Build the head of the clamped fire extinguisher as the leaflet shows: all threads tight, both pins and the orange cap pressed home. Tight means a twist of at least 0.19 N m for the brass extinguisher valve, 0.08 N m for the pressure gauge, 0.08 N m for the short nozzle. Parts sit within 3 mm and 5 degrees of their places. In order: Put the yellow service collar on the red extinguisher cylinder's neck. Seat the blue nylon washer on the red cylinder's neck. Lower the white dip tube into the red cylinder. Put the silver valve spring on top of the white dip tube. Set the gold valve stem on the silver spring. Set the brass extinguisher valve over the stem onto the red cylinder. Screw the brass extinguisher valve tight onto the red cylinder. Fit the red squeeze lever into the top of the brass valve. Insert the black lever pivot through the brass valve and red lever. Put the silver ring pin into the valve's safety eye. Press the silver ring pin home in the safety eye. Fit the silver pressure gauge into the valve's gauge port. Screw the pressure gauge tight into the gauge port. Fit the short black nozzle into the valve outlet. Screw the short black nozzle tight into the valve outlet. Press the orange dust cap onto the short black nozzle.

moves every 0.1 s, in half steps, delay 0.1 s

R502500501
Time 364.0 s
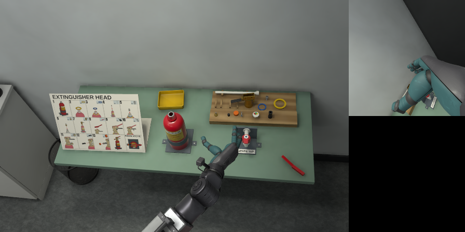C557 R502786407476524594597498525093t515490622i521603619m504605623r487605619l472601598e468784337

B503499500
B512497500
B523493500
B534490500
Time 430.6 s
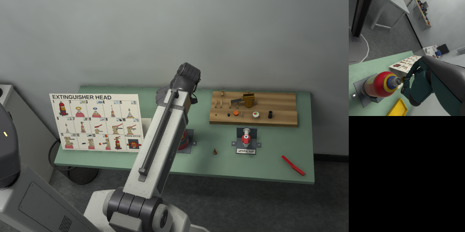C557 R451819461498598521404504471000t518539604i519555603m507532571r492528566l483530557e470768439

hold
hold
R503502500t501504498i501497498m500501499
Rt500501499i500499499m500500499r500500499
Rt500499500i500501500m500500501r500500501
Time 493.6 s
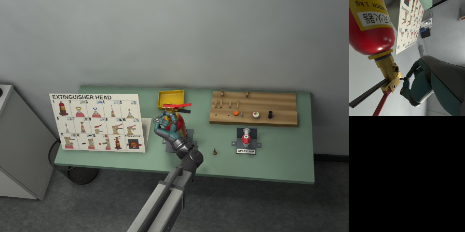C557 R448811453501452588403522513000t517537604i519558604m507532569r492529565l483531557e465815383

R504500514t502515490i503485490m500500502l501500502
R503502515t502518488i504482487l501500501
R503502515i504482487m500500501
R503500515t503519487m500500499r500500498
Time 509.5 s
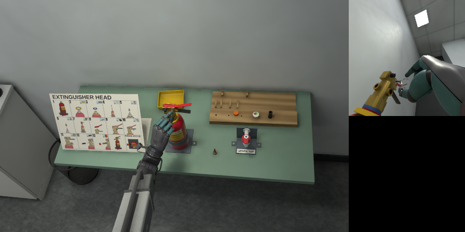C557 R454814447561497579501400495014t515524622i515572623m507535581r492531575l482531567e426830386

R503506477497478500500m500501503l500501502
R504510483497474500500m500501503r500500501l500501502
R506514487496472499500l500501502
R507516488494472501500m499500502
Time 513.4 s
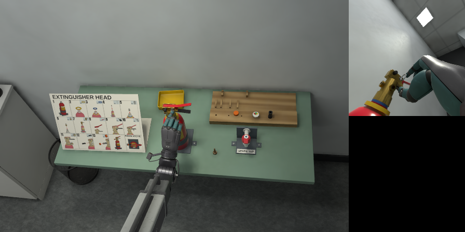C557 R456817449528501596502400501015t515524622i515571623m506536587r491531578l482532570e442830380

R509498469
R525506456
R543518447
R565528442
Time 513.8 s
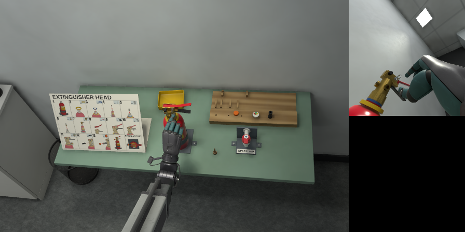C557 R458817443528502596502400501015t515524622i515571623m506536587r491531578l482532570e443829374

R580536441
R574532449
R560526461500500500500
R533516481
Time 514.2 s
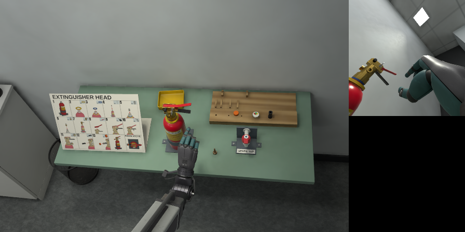C557 R473823431527501596502400501015t515524622i515571623m506536587r491531578l482532570e455834364

R512506494
R502500501
hold
hold
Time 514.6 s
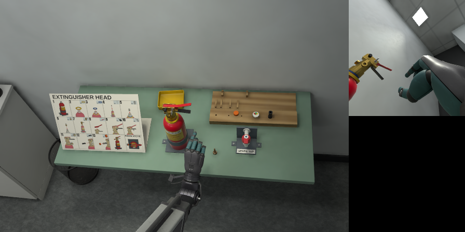C557 R477825428527501596502400501015t515524622i515571623m506536587r491531578l482532570e459836361

hold
B504500500
B516502500
B531504500
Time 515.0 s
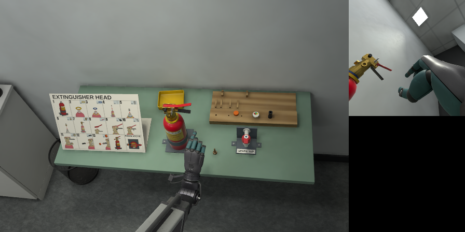C557 R477825429527501596502400501015t515524622i515571623m506536587r491531578l482532570e459836362

B542506500
B547507500
B545506501
B535504501
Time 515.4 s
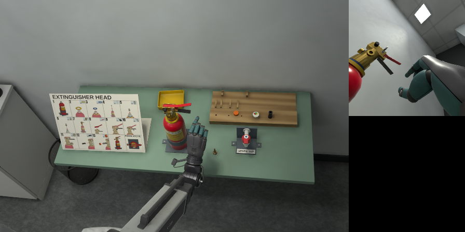C557 R480826448527502596502400501015t515524622i515571623m506536587r491531578l482532570e462836379

B520502500
hold
hold
hold
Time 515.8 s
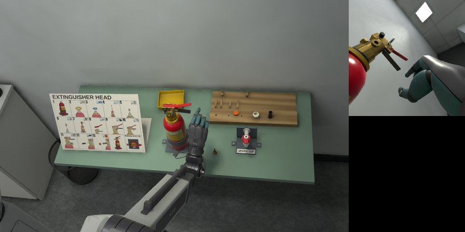C557 R481825455527501596502400501015t515524622i515571623m506536587r491531578l482532570e463836388

hold
hold
Rt500499500i500502500
Rt499492501i501510500m499506511
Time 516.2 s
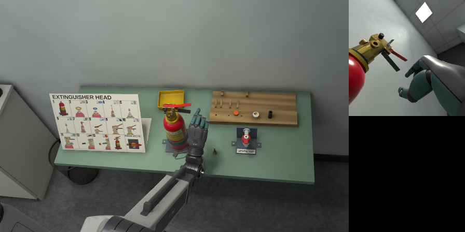C557 R481825455527501596502400501015t515524622i515571623m506536587r491531578l482532570e463836388

Rt499480502i503520499m498525528
Rt500475501i506525498m497551534
Rt501477499i505522496m501558523
Rt500484498i506513497m502538508
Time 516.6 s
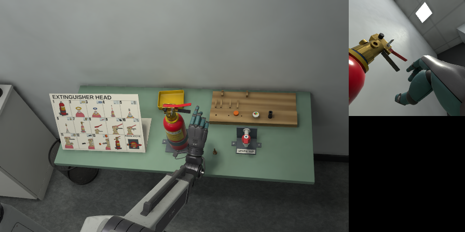C557 R481825455527501596502400501067t515503624i519595621m504573621r491531578l482532570e463836388

Rt500491498m502522499
Rm501509499
hold
R509504505497496500500t500503500i500497501m500495500
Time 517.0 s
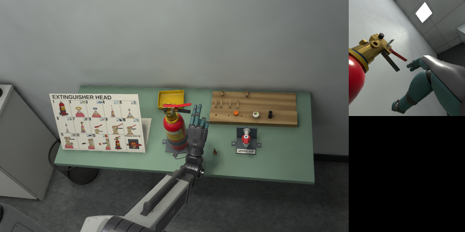C557 R481825455527501596502400501093t515491622i524603619m506604623r491531578l482532570e463836388

R524512509496490499500t500507500i500494502m500490500
R541522515491482498500t500509500i500491503m500488500
R560528525486474499500t500510500i500490503m500489500
R571532529479468501500t500510500i500490502m500490500
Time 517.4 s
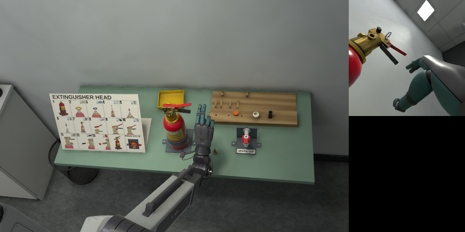C557 R487829457517506598501400506082t515498622i524596621m506594623r491531578l482532570e470837389

R577532531472466500500t500511500i500489501m500489500
R579530533466466498500t500510500i500489501m500489500
R579530533460466499500t500508500i500489500m500495500
R578530534454470499500t500506500i500497500m500495500
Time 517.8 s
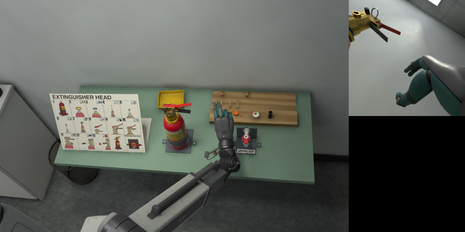C557 R503836464492527596496404527055t515511622i524582623m506580623r491531578l482532570e495836393

R576530536448474497500t500506500
R575530537444480496500t500505500i500498500m500497500
R575532537437486495500t500501500
R574534536434492493500t500501500
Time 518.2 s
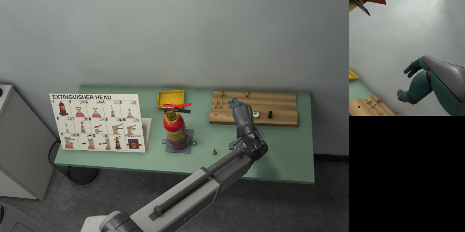C557 R519844471476562575487421560045t515518622i524578623m506577623r491531578l482532570e519826401

R571538536434498490500t500499500i500497500m500499500
R565542537433506487500t500506499i499495500m500496499r500499498l501500499
R562548537436514484500t500501500i500500499m500500499r500500499l500500501
R555554534439518479500i500502500m500501500
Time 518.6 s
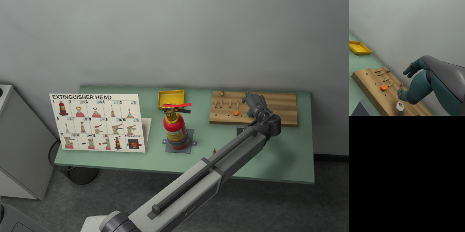C557 R534854478482591536483461591039t515520622i523574623m506574623r491531578l482532569e534813417

R543562529444522478500
R528560520457520480500i500501500
R512552510474512487500
R500536503488504493500
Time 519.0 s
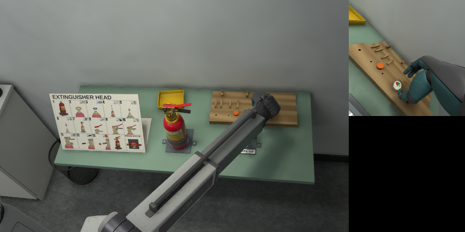C557 R543867482497600502494497600042t515519622i524576623m506576623r491531578l481532570e535810434

R497516500495502496500
hold
hold
R500500500
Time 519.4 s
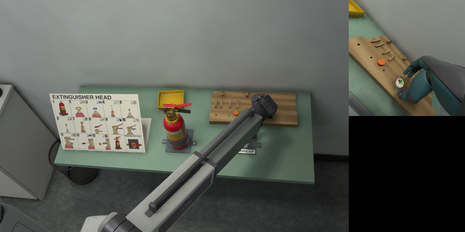C557 R543870482499600499495501600042t515519622i524576623m506576623r491531578l481532570e533812437

hold
R500500500
R498500499
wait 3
R497508503501498498500
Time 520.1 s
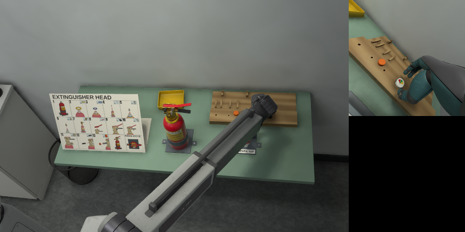C557 R543870482499600499495501600042t515519622i524576623m506576623r491531578l481532570e533812437

R498514506501496498500
R498520506
R499526502500498500500
R500528500
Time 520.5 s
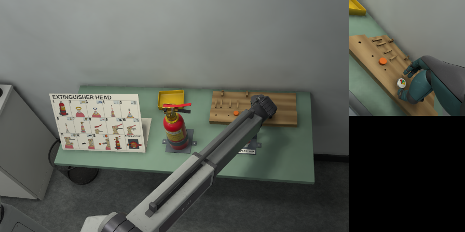C557 R543874482500600499493501600042t515519622i524576623m506576623r491531578l481532570e533815437

R502526501
R502516501
hold
hold
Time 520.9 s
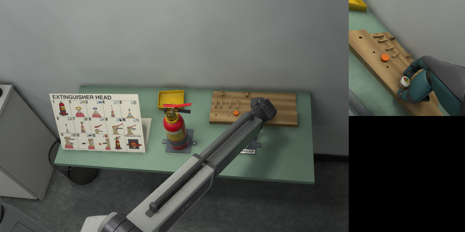C557 R543878482500600499493501600042t515519622i524576623m506576623r491531578l481532570e533819437

R500502500t500502500i500499500m500498500
Rt500506500i500496500m500495500
hold
Rt500505500i500496500m500495500
Rt500504500i500496500m500495500
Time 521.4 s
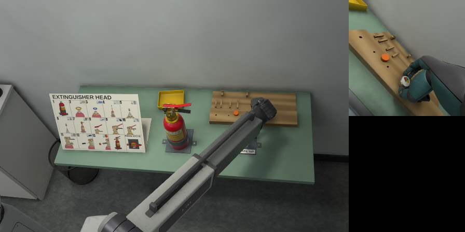C557 R543878482500600499493501600033t515524622i524573623m506571623r491531578l481532570e533820437

Rt500504500i500496500m500495500
Rt500502500i500496500m500498500
Rt500500499i500496500m500500499
Rt500502499i500499500m500499499
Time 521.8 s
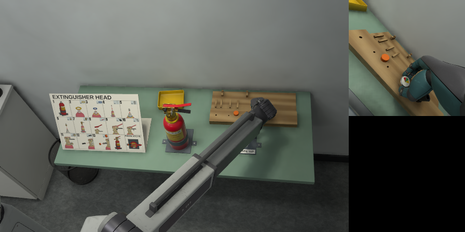C557 R543878482500600499493501600028t515526623i524568623m506569623r491531578l481532570e533820437

Rt500509498i499498500m500495499r500499499l501500499
R500498500t501515496i499495499m500492498r500499496l502499496
R500486500i499494499
R500470500t501514496i499493498m500491497r500499496l502500496
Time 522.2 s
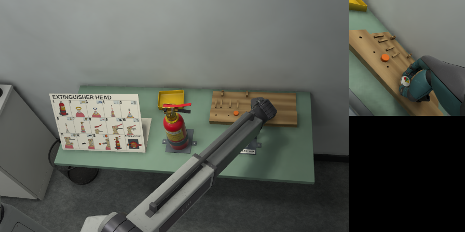C557 R543878482500600499493501600026t515528622i523568623m506568623r491531576l482531568e533820437

R500446500r500499496l502500496
R499422502t501514496r500499496l501500496
R499406502t501515495r500499496l501499496
R502400501r500499496l501499496
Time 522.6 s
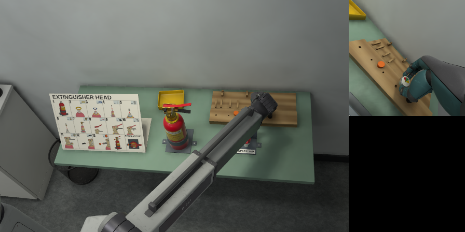C557 R543864483500600500493500600025t515528622i523568623m506568623r492530572l483531563e533810437

R500412500t501516495i499493499m499491497r500499496
R499434502t501518494i499492498m499490496r500499496l500500498
R500464503i499491498r500499496
R502488501r500500496l500501499
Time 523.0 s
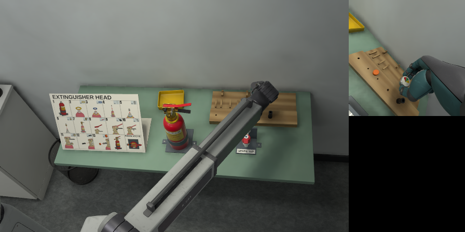C557 R543847483500600500493500600025t515528622i523568623m506567623r492528568l484530559e532793437

Rm500490497l500501499
hold
Rr500500497 B499500500
B491499500
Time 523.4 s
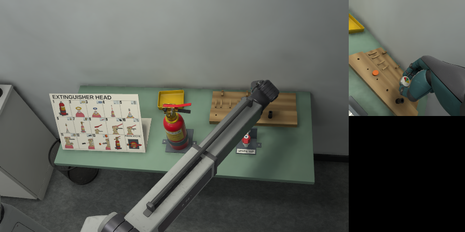C557 R543847483500600499493501600025t515528622i523567622m506567623r492528566l483531557e532792437

B477497500
B463494500
B452492499
B447492499
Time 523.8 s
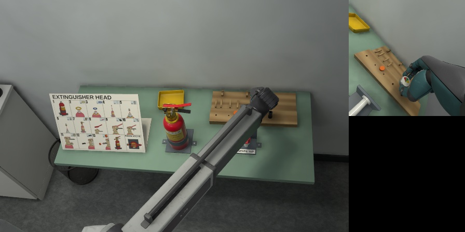C557 R541847471500600499493501600025t515528622i523567622m506567623r492528565l483531557e531792427

B448493500
B454494500
B466495499
B481497500
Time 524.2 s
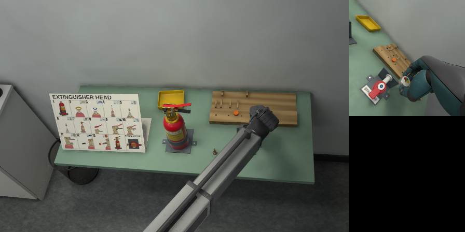C557 R538846449500600500493500600025t515528622i523567622m506567623r492528565l483531557e528792405

hold
hold
hold
hold
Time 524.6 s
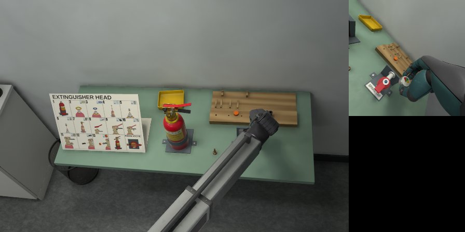C557 R537847447500600499493501600025t515528622i523567622m506567623r492528565l483531557e527792401

hold
R500500500
hold
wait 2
R478494495509492505500
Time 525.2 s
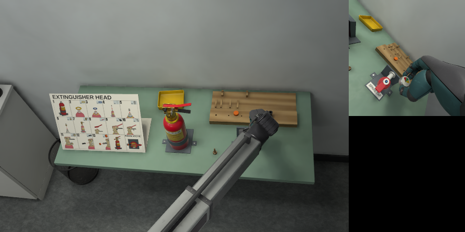C557 R537847447500600499493501600025t515528622i523567622m506567623r492528565l483531557e527792401

R452486490518482509500
R424480480531472512500
R403476474543468517500
R391472469553468517500
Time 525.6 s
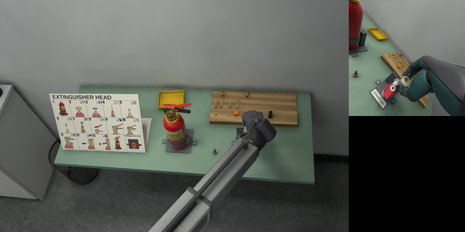C557 R527844445494599512481487597025t515528622i523567622m506567623r492528565l483531557e523794394

R388472467557472515500
R387474465561478513500
R385476467565484511500
R384476469567490510500
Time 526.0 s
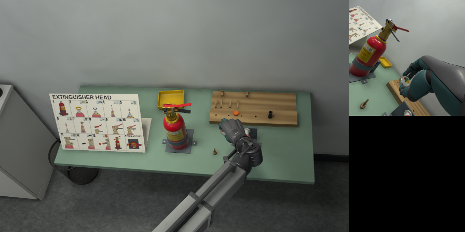C557 R503838439479585549466447578025t515528622i523567622m506567623r492528565l483531557e510803377

R384476471567498510500
R384478476565508509500
R383478480562516509500
R386478488557522505500
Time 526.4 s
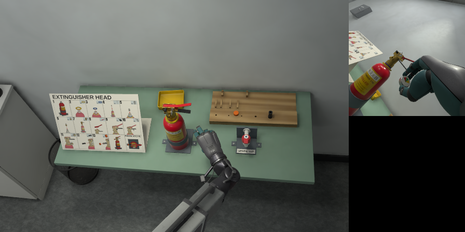C557 R477831434475551582469415543025t515528622i523567622m506567623r492528565l483531557e489818364

R394480497552528503500
R406484512546536504500
R422488527539540503500
R453494539527532501500
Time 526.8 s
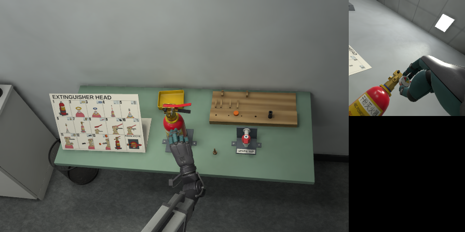C557 R455825434494514599477403513025t515528622i523567622m506567623r492528565l483531557e460829363

R481498543516522500500
R497500529
R501500511
R502500501500500500500
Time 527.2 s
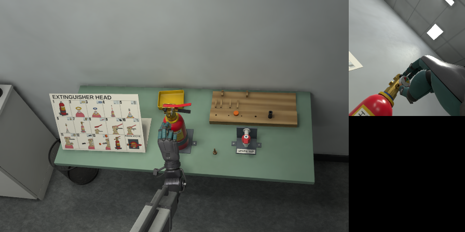C557 R449824441512501599479402503025t515528622i523567622m506567623r492528565l483531557e448835371

hold
hold
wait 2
R504500501
hold
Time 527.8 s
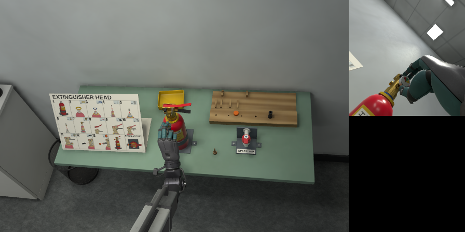C557 R449824441512501599478402503025t515528622i523567622m506567623r492528565l483531557e448835371

R503500503
hold
hold
hold
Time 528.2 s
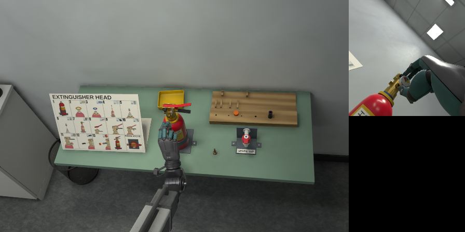C557 R449824442512501599478402503025t515528622i523567622m506567623r492528565l483531557e448835371

R504500511501502498500
R505500519501504496500
R507500523501504496500
R505500522501504496500
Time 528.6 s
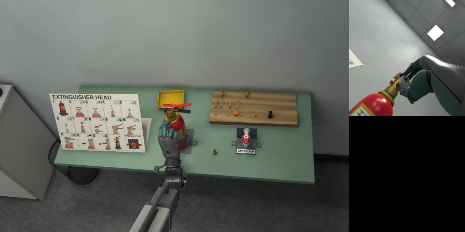C557 R450824444514500599476403503025t515528622i523567622m506567623r492528565l483531557e449835373

R505502519
R505502517
hold
hold
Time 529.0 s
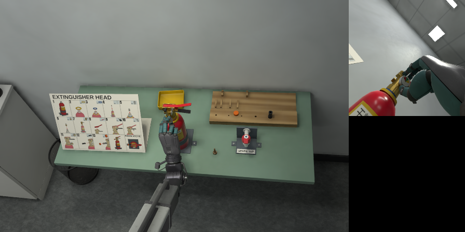C557 R451824448515499599475403503025t515528622i524567622m506567623r492528565l483531557e449836377

R503500503
hold
R503500503501500506500t501521493i499489498m500488495r500501498
R503500503503498531500t502528489i498486497m500484494
R503498503508496563500t502529488i498485496m500484493
